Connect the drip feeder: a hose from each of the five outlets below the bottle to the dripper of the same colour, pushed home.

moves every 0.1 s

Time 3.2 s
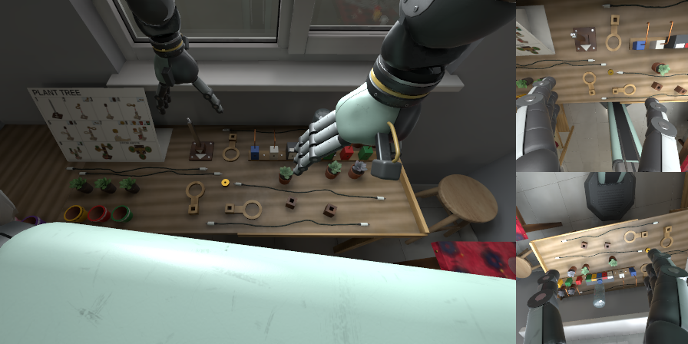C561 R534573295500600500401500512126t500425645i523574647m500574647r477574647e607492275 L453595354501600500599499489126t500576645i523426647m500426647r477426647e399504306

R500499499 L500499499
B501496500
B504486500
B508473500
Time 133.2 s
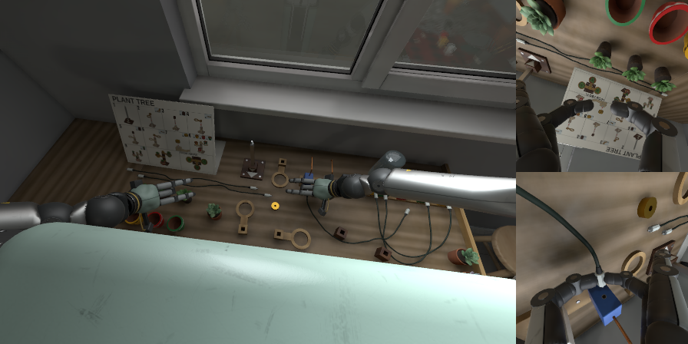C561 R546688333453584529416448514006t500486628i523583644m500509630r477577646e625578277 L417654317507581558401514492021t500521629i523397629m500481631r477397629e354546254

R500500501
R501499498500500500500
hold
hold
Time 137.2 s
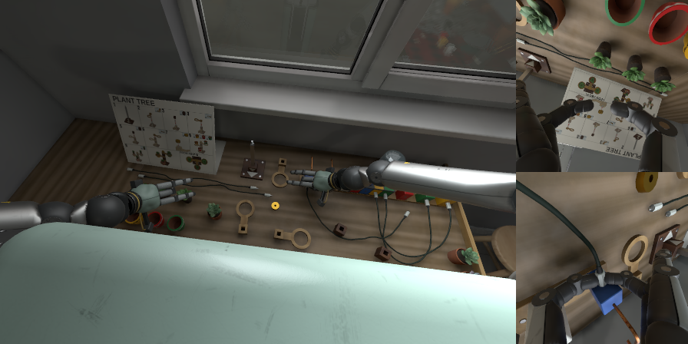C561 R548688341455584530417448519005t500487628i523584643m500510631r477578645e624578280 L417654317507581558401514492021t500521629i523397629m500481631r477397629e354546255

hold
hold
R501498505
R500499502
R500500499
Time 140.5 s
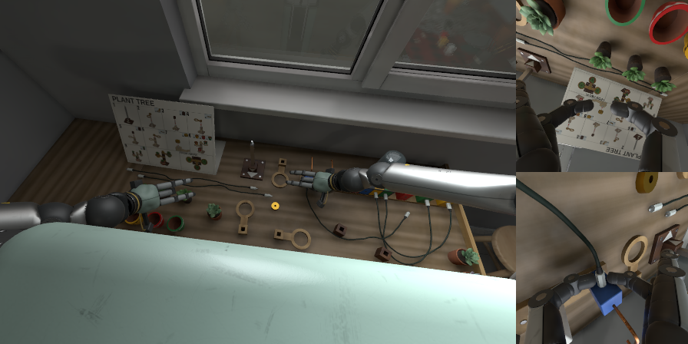C561 R547688340455583532417448519016t500482628i523589640m500516630r477584642e624579278 L417654317507581558401514492021t500521629i523397629m500481631r477397629e354546254

Rt500496501i500507495m500503500r500513491
Rt500501500i500510491r500512491
Rr500509493
R503494494i500507494
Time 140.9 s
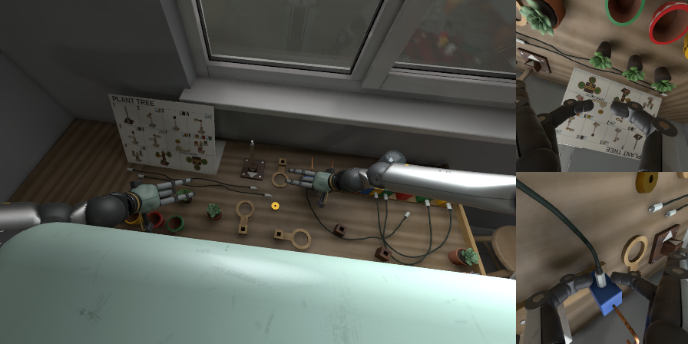C561 R547688340455583532417448519022t500479629i523597634m500519630r477599632e624579278 L417654317507581558401514492021t500521629i523397629m500481631r477397629e354546254

R505486485r500503497
R510476477501500499500
R515468473502500498500i500504496
R527469476503501496500r500504496
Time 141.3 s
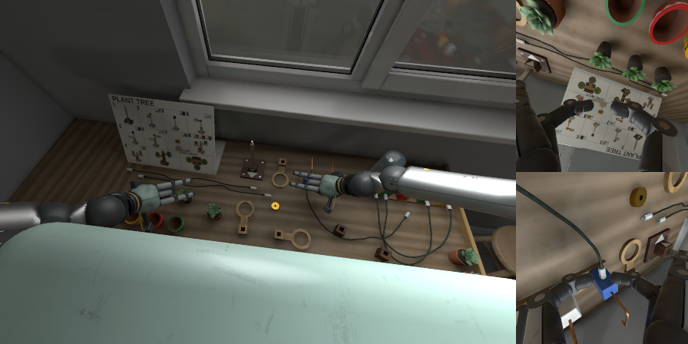C561 R552679331456584533416449519021t500480629i523601631m500519630r477599632e632573270 L417654317507581558401514492021t500521629i523397629m500481631r477397629e354546254

R540475483505501493500r500504496
R547482488506501491500r500504496
R550484489506501490500i500502498r500504496e516480464
R550485489507501491500r500504496e514480462
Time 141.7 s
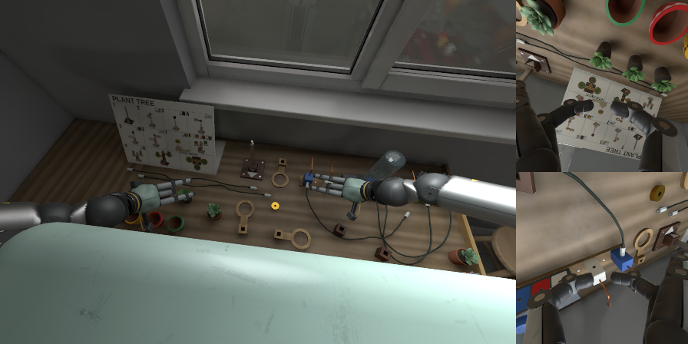C561 R568670326466585540412457517021t500480629i523599632m500519630r477599633e640564254 L417654317507581558401514492021t500521629i523397629m500481631r477397629e354546254

R549485489507501491500r500504496
R550485488507501490500
R549485488508500490500i500503498
R550485488508500491500
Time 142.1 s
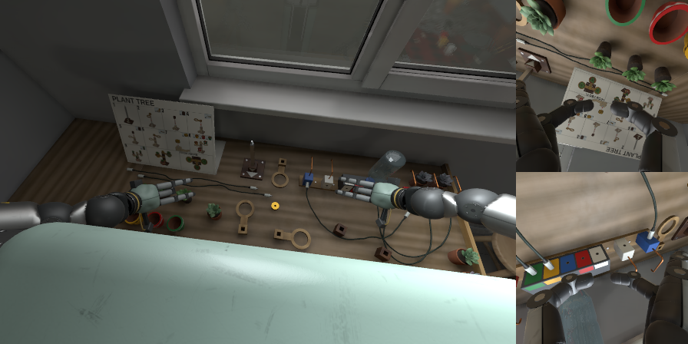C561 R593663321480584551406470514021t500480629i523598633m500519630r477598633e644557235 L417654317507581558401514492021t500521629i523397629m500481631r477397629e354546254

R549485489508500491500i500504496r500504496
R549485489508499491500
R547485489508499491500
R542487490507499492500
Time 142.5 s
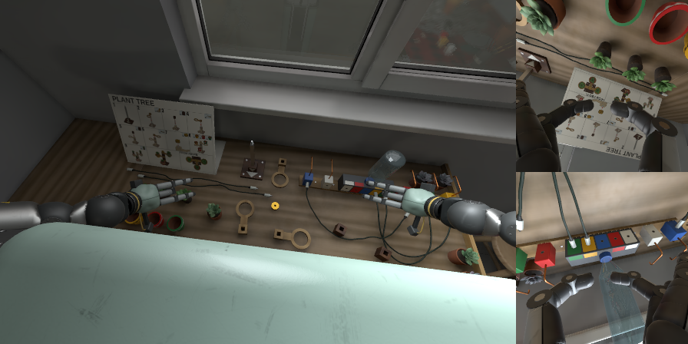C561 R614657317490579560402481510021t500480629i523602630m500519630r477598633e643551219 L417654317507581558401514492021t500521629i523397629m500481631r477397629e354546254

R532490492506500494500r500504496
R519493495504500497500
R507497498
hold
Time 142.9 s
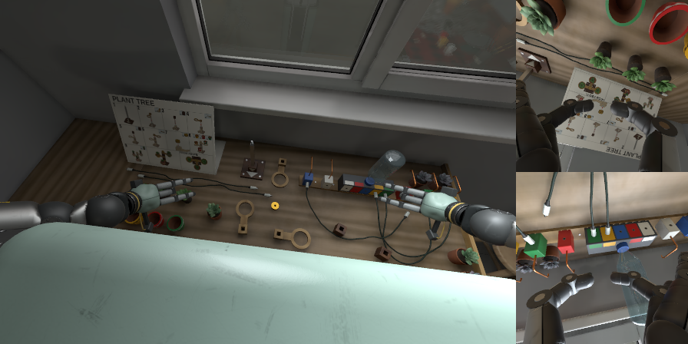C561 R624654316494576565401486508021t500480629i523602629m500519630r477598633e642549213 L417654317507581558401514492021t500521629i523397629m500481631r477397629e354546255

Rr500506494
hold
hold
Rr500504496
R499499498
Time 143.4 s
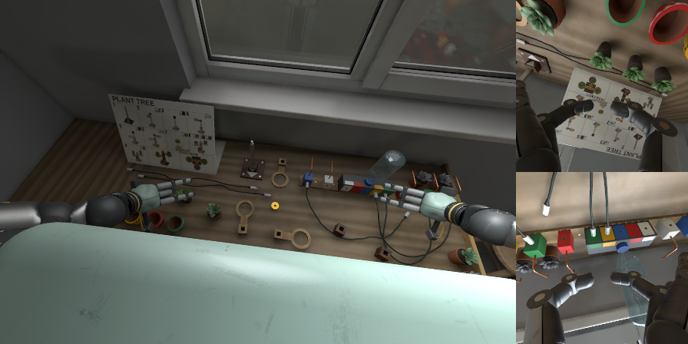C561 R624654316495576565401486508021t500480629i523602629m500519630r477599632e642549213 L417654317507581558401514492021t500521629i523397629m500481631r477397629e354546255

hold
R499499499
hold
Rr500504496
B500499500
B500494498
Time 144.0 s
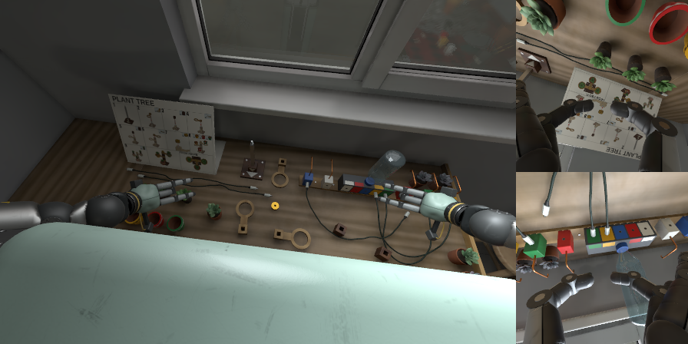C561 R623654315495576565401486508021t500480629i523602629m500519630r477598633e642548213 L417654317507581558401514492021t500521629i523397629m500481631r477397629e354546255

B500484494
R502500499500500500500r500504496 B500473489
B500462486
B500453483
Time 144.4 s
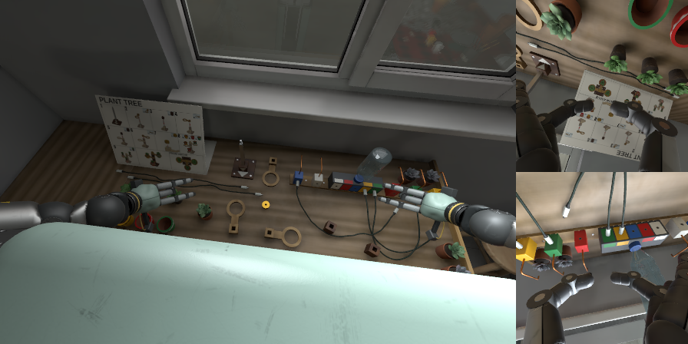C561 R625653315495576565401486509021t500480629i523602629m500519630r477598633e647549211 L418655317508581558401515492021t500521629i523397629m500481631r477397629e358546255

B500446480
Rr500506494 B499440477
B499436476
Rr500504496 B499436476
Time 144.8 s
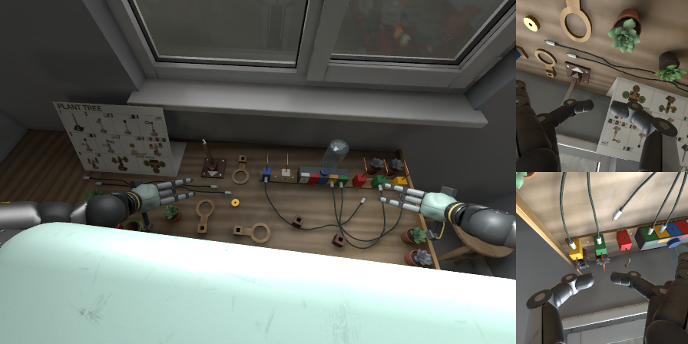C561 R624654315495576565401486509021t500480629i523602629m500519630r477598633e646548210 L417654317507581558401514492021t500521629i523397629m500481631r477397629e358546255

Rr500504496 B499435475
B499437476
Rr500504496 B500440478
B500447480
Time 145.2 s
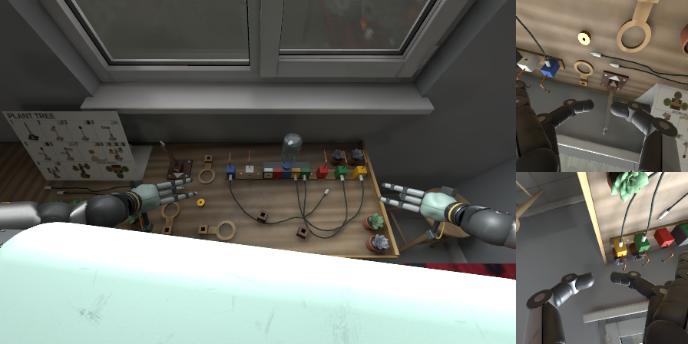C561 R623654315495576565401486508021t500480629i523602629m500519630r477598633e645548211 L417654317507581558401514492021t500521629i523397629m500481631r477397629e356546255

B500454482
B500463486
Rr500504496 B500472490
B500483493
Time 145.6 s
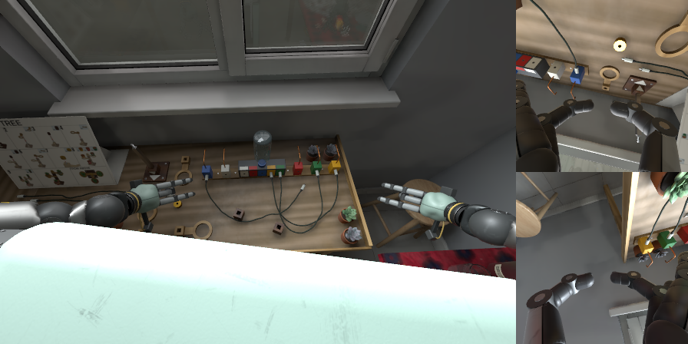C561 R623654315494576565401486508021t500480629i523602629m500519630r477598633e641548213 L416654317507581558401514492021t500521629i523397629m500481631r477397629e352546255

hold
hold
Rr500504496 L499501500 B500500500
L510502501500502500500
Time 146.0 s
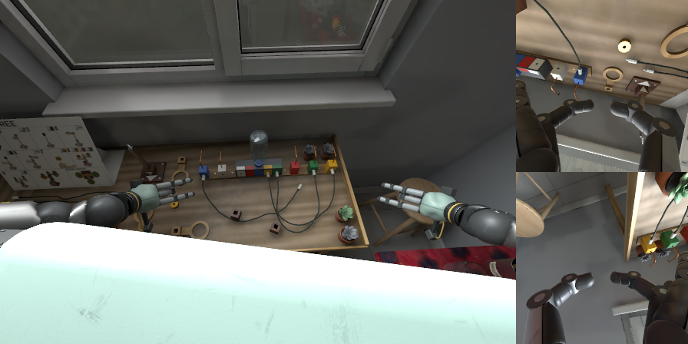C561 R623653315495576565401486508021t500480629i523602629m500519630r477598633e643548213 L417654317507581558401514492021t500521629i523397629m500481631r477397629e354546255

L524504503499505501500
L537507505499508501500
Rr500504496 L543509507499510500500
L546511508498510500500
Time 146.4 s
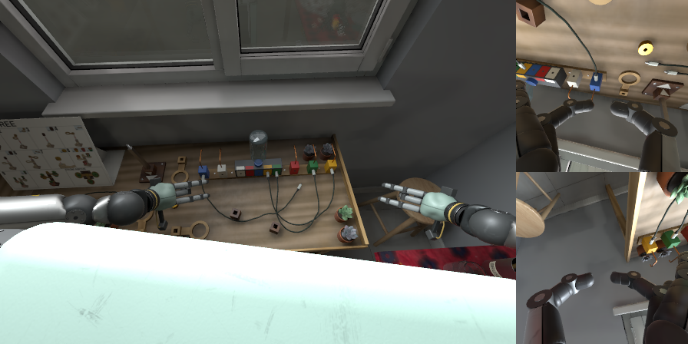C561 R623654316495576565401486508021t500480629i523602629m500519630r477598634e642549213 L429657319511582556401513501021t500521629i523397629m500481631r477397629e355559261

L547511509498510501500
L548511508499511501500
L548511508499511501500
Rr500504496 L548511508498511501500
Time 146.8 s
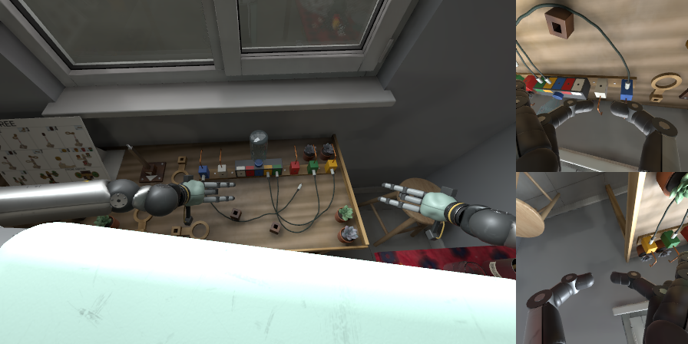C561 R623654315495576565401486508021t500480629i523602629m500519630r477597634e642548212 L453663324520584551402512518021t500521629i523397629m500481631r477397629e363577273

L548511509498511501500e530534534
L548511508499510501500e534531534
L548511508499510501500
Rr500504497 L548511508498511501500
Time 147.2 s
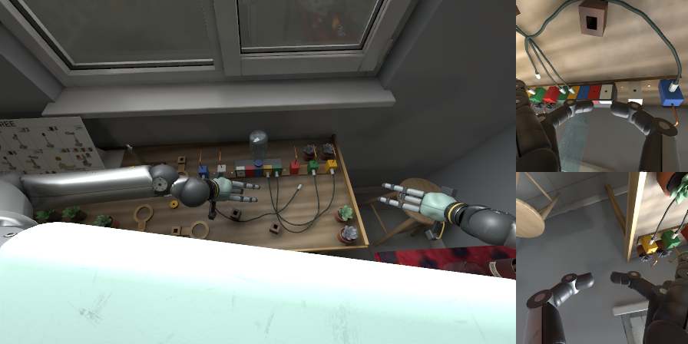C561 R623654315495576565401486508021t500480629i523602629m500519630r477597634e642548212 L474668328526585545406511533021t500521629i523397629m500481631r477397629e377591287

L548512508498511501500
L548512508499511501500
Rr500504496 L548511508499511501500
Rr500504497 L548511508499511501500
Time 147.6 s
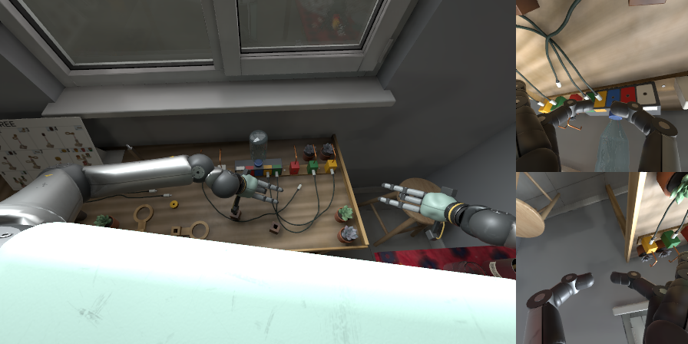C561 R623654315495576565401486508021t500480629i523602629m500519630r477599632e642548212 L493673332531587539412510546021t500521629i523397629m500481631r477397629e395601297

L547511508499510502500e546511522
L547511509499510502500
L548511509499511501500
L547511508499511501500
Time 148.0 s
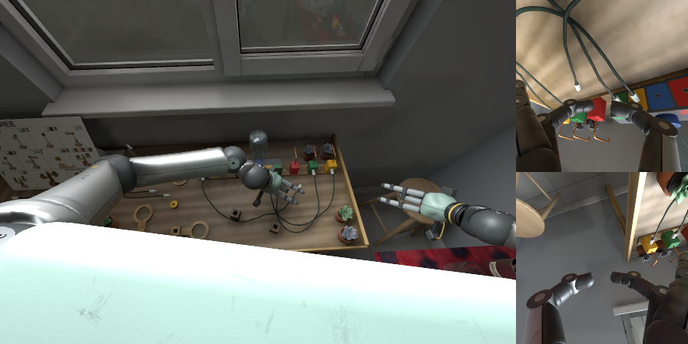C561 R623654315495576565401486508021t500480629i523602629m500519630r477602629e642548212 L514679336534588533420509559021t500521629i523397629m500481631r477397629e415606306

L547510508499511501500
L546512508499510501500
L541515507500509501500
L527518504500506501500
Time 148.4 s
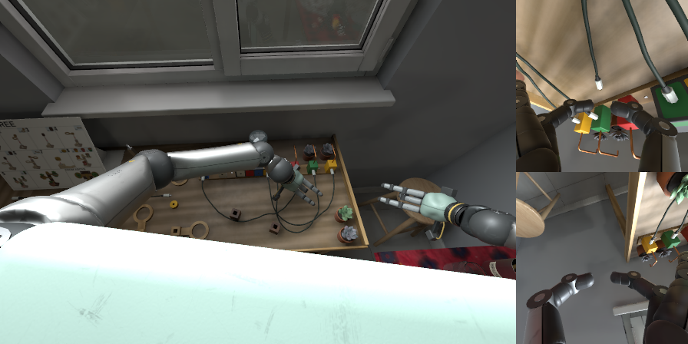C561 R623654315495576565401486508021t500480629i523602629m500519630r477603629e642548212 L537686340537590525431508572021t500521629i523397629m500481631r477397629e435606310

L511520501500503500500
L501513500
hold
L498499499
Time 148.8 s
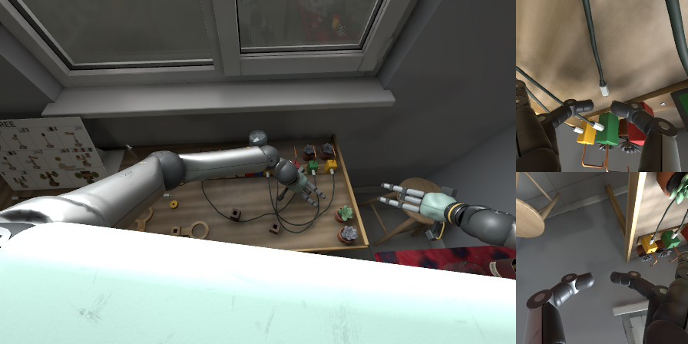C561 R623654315495576565401486508021t500480629i523602629m500519630r477603629e641548212 L540691341537590524433508574021t500521629i523397629m500481631r477397629e439607309

hold
hold
hold
hold
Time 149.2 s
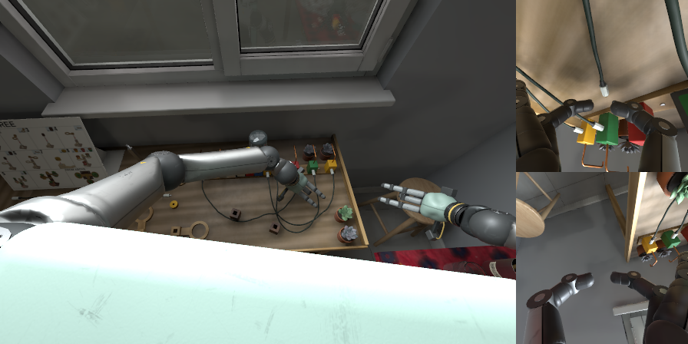C561 R623654315495576565401486508021t500480629i523602629m500519630r477603629e641548212 L540691341537590524433508574021t500521629i523397629m500481631r477397629e439607309

L498499499
hold
L498499500
hold
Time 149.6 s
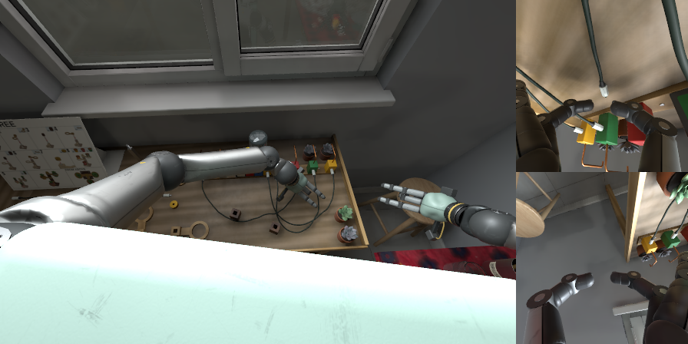C561 R623654315495576565401486508021t500480629i523602629m500519630r477603629e642548212 L539691341537590524433508574021t500521629i523397629m500481631r477397629e439607309

hold
L501506500501503500500
L503513500501505500500
L503515500500504500500
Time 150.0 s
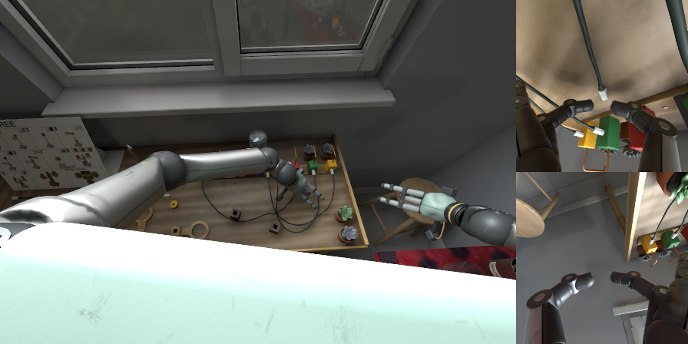C561 R623654315495576565401486508021t500480629i523602629m500519630r477603629e642548212 L540694341538590523436507577021t500521629i523397629m500481631r477397629e441607309

L501514500
L500511499
L499508499
hold
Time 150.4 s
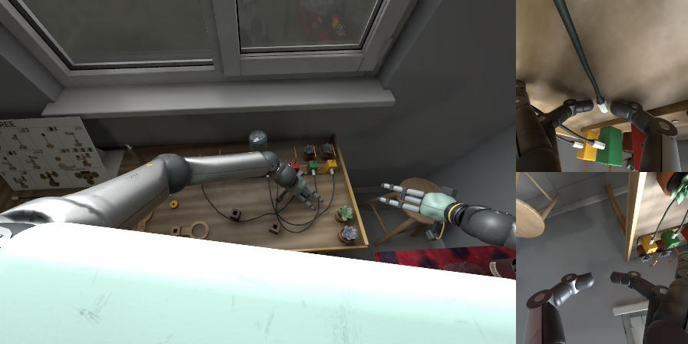C561 R623654315495576565401486508021t500480629i523602629m500519630r477603629e642548212 L541699342538590522437507578021t500520628i523397629m500481631r477397629e443608308

hold
Lt500501502
hold
L499502498500500500500t500500502m500502500
Lt500496502m500505500
Lt500497501m500505500
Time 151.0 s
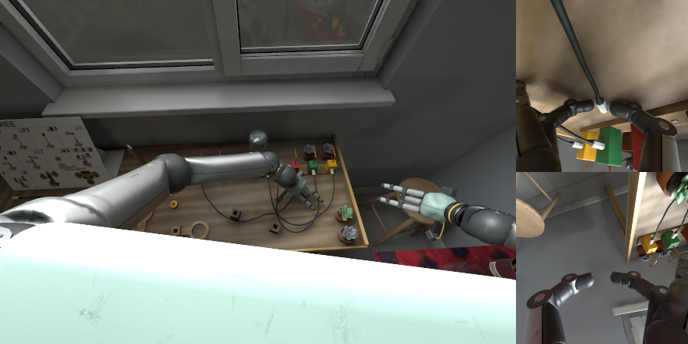C561 R623654315495576565401486508021t500480629i523602629m500519630r477603629e642548212 L541699342538590523437507578018t500519628i523397629m500483631r477397629e443608308

Lt500497501m500505500
L500502498t500497501m500505500
Lm500505500
Lt500497501m500502500
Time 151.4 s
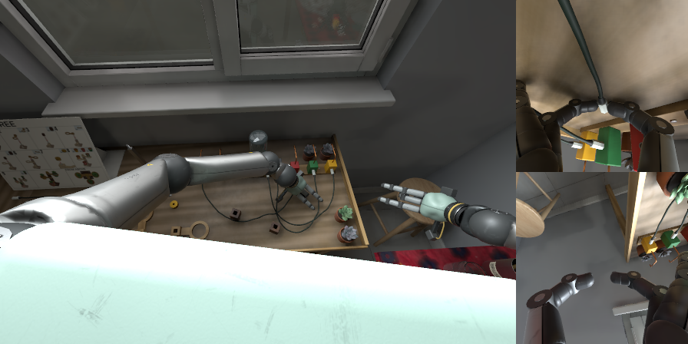C561 R623654315495576565401486508021t500480629i523602629m500519630r477603629e642548212 L541699342538590523437507578010t500516628i523397629m500488631r477397629e443608308

Lt500496497i500502502m500511493r500503502
L500503498t500489493i500506505m500521485r500506505
L500504497t500482488m500529476r500506505
Li500506505m500527478r500506505
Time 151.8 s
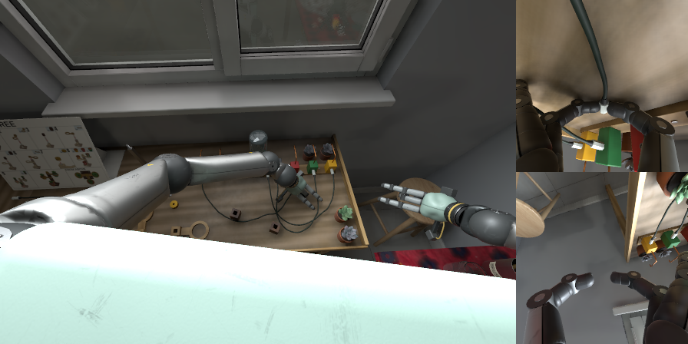C561 R623654315495576565401486508021t500480629i523602629m500519630r477603629e642548212 L541699342538590523437507578007t500516627i523400631m500491629r477402633e443608308

L499504498i500506505r500506505
Lt500481488i500506505m500528478r500507505
Lr500507504
Li500506505r500507504
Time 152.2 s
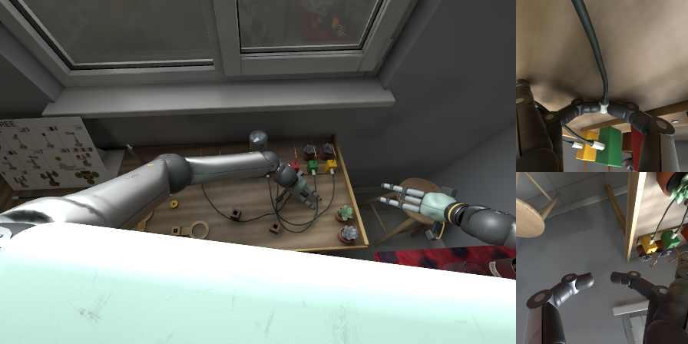C561 R623654315495576565401486508021t500480629i523602629m500519630r477603629e642548212 L541699342538590522437507578007t500515628i523401632m500491630r477409638e443608308

Lt500480488i500506505r500507504
L499505498m500529477r500507504
Li500508506r500507504
Li500509507r500507504
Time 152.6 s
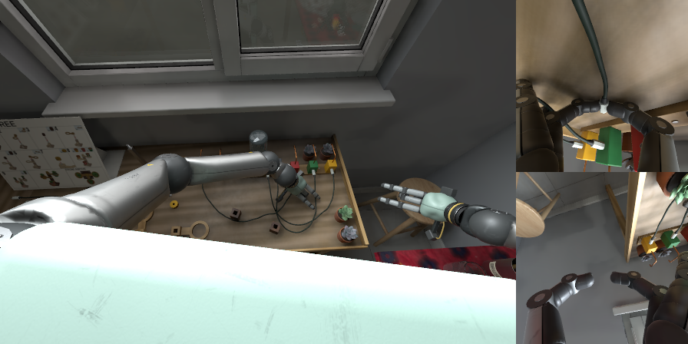C561 R623654315495576565401486508021t500480629i523602629m500519630r477603629e642548212 L541699342539590522437508578007t500515628i523401633m500491630r477416642e443608308

hold
hold
L499490499
L497479499500499500500i500509507m500529476r500502501
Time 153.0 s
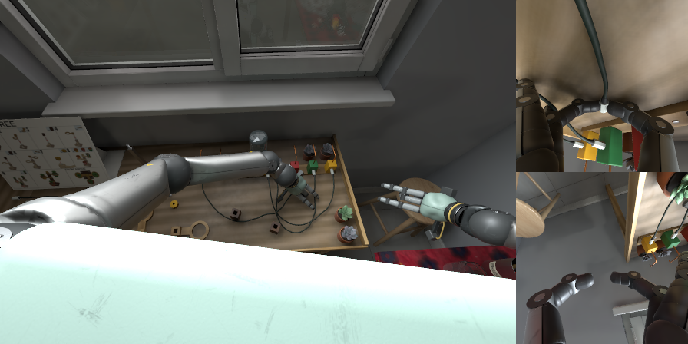C561 R623654315495576565401486508021t500480629i523602629m500519630r477603629e642548212 L541699342539590522438508578006t500515628i523403634m500491631r477421645e443608308

L488469499498497498500t500479486m500530475
L477465496495494495500t500482488m500527479r500502501
L468471495492492492500t500485491i500503502m500523484r500503501
L463481495490490490500t500485490i500501501m500524483r500502500
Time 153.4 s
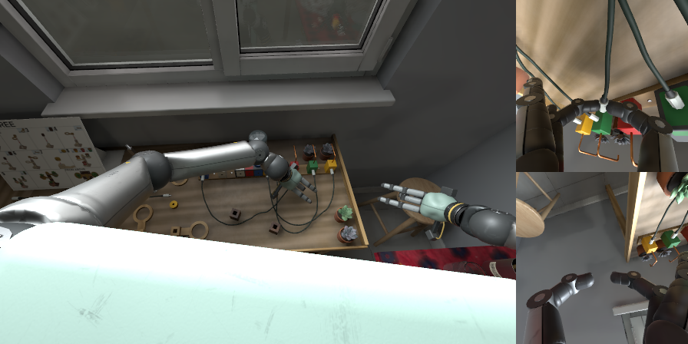C561 R623654315495576565401486508021t500480629i523602629m500519630r477603629e641548212 L534686340542589520433515573006t500515629i523411640m500491631r477422645e428607308

L462488495490489490500t500483489m500526480r500501500
L464492495491487491500t500481487m500528477
L468495496492485492500t500479485i500499499m500531474r500499500
L472498496494484493500t500481486m500529476
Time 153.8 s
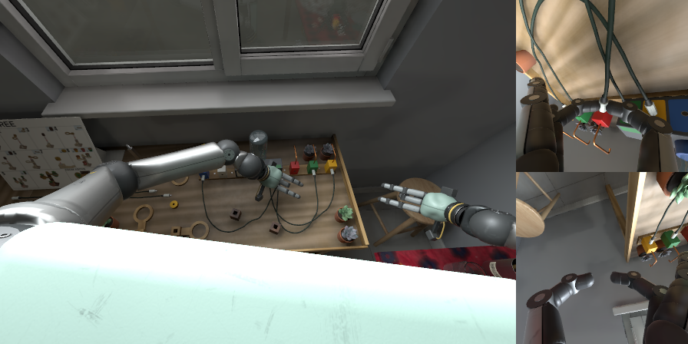C561 R623654315495576565401486508021t500480629i523602629m500519630r477603629e642548212 L518681338551584517423536553006t500514630i523413642m500490632r477423646e410608301

L475501496495483493500t500484489i500499500m500525481r500502501
L477503497496483494500t500487492i500499500m500520486r500504502
L479505498498482496500t500490494i500498499m500517489r500503501e481503482
L481507498498482497500r500500499
